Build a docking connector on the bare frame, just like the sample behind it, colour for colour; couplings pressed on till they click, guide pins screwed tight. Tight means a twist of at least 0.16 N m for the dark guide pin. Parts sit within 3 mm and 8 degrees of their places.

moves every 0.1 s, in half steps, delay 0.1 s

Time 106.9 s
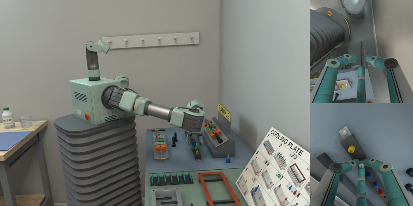C515 R551660578500600500448500585010t500487647i512507647m489507647e535596510 L441637692500600500470500595023t500520647i517490647m483490646e376582720

R498494499t500511494i487493492m513493491
R498476499m512493493
R496454503
R487438511500492500500
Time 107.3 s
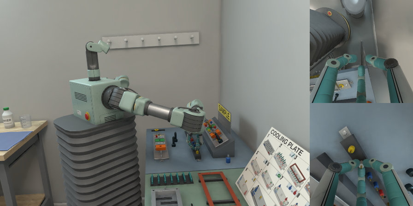C515 R551660578500600500448500585008t500488646i511506645m490506646e535596510 L441637692500600500470500595023t500520647i517490647m483490646e376582720

R469430526500482500500
R442434550500464500500
R418440573500450500500
R397450589500440500500
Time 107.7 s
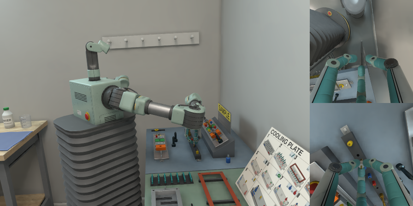C515 R548650581500600500442500581008t500488646i511506645m490506646e537593512 L441637692500600500470500595023t500520647i517490647m483490646e376582720

R387460599500434500500
R382470604500432500500
R379478604500430500500
R379486604500430500500
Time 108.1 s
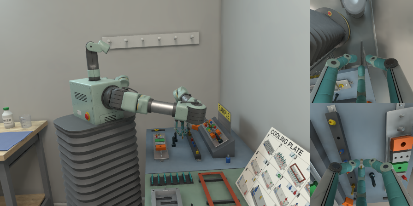C515 R532644596500600500418500558008t500488646i511506645m490506646e542592527 L441637692500600500470500595023t500520647i517490647m483490646e376582720

R378494606500430500500
R382504604500432500500
R388516598500436500500
R407530581500448500500
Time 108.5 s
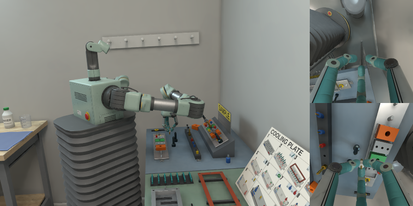C515 R513642612501600500403501524008t500488646i511506645m490506646e544593550 L441637692500600500470500595023t500520647i517490647m483490646e376582720

R430542559502462501500
R458538534502478501500
R478526515
R492512502i489493494
